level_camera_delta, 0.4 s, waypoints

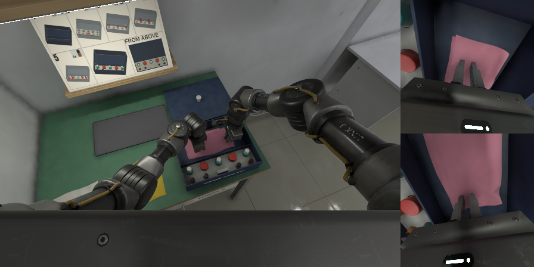R 132 801 435, -10 99 -3, -31 0 95, 12. L -15 802 387, 3 100 2, -32 0 95, 14. Base. Head 0 60. Camera 820, 0 86 50, 100 0 0

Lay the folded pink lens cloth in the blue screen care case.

R505502485500500500503 L504501489500500500501 B500500500 E501500
